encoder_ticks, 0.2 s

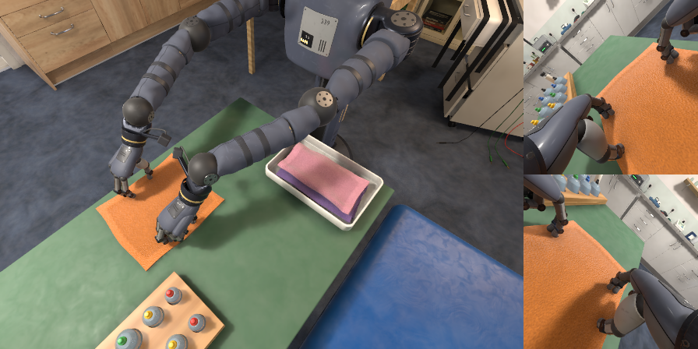R joints 85 8 -97 32 81 -46 22, 790 -117 17, 2 1 -100, 99 14 2, 56, tips 15 11 124, 24 82 125, 7 83 125, -10 40 66, -22 39 59. L joints 80 -2 -69 19 59 -50 13, 797 81 17, 2 0 -100, -99 16 -2, 56, tips 15 -11 124, 24 -82 125, 6 -83 126, -10 -40 66, -21 -39 59. Torso joints 544. Base. Camera 855 425 679, -41 -37 -83, -66 75 0
3016,2144,943,2415,2967,1530,2299,56,15,11,124,24,82,125,7,83,125,-10,40,66,-22,39,59,2957,2030,1266,2261,2716,1482,2191,56,15,-11,124,24,-82,125,6,-83,126,-10,-40,66,-21,-39,59,544,0,0,2048

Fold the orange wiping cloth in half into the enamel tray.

3011,2139,944,2404,2970,1533,2291,42,16,23,123,23,76,125,7,77,124,-10,40,63,-21,39,57,2959,2017,1270,2233,2723,1490,2174,42,16,-23,124,24,-77,125,6,-77,124,-10,-40,64,-21,-39,57,543,0,0,2048
